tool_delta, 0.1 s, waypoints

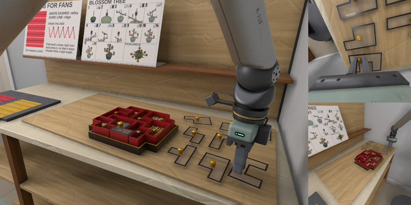R 204 295 398, 0 100 0, 60 0 80, 13. Base. Camera 346, 0 33 94, 100 -1 0

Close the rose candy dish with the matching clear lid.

R570517451500500561487 B500499500
